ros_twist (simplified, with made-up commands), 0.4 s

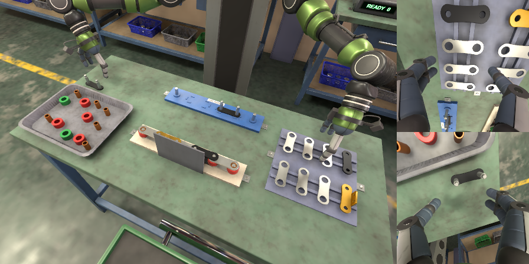R 242 -509 925, -6 -11 -99, -43 -89 12, 85, tips 0 -51 145, 12 51 147, -12 50 146. L 431 339 911, -2 1 -100, 97 -26 -2, 97, tips 0 58 146, 12 -57 146, -12 -57 147. Base. Camera 882 16 1439, -61 -10 -78, -19 98 2

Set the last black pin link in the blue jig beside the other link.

right_twist: {linear: {x: 0.000, y: 0.000, z: 0.000}, angular: {x: 0.00, y: 0.00, z: 0.00}}
right_gripper: {position: 0.085}
right_thumb: {thumb_x: 0.000, thumb_y: 0.000, thumb_z: 0.000}
right_index: {index_x: 0.000, index_y: 0.000, index_z: 0.000}
right_middle: {middle_x: 0.000, middle_y: 0.000, middle_z: 0.000}
left_twist: {linear: {x: 0.000, y: 0.000, z: 0.000}, angular: {x: 0.00, y: 0.00, z: 0.00}}
left_gripper: {position: 0.098}
left_thumb: {thumb_x: 0.000, thumb_y: 0.000, thumb_z: 0.000}
left_index: {index_x: 0.000, index_y: 0.000, index_z: 0.000}
left_middle: {middle_x: 0.000, middle_y: 0.000, middle_z: 0.000}
cmd_vel: {linear: {x: -0.004, y: -0.097}, angular: {z: 0.031}}
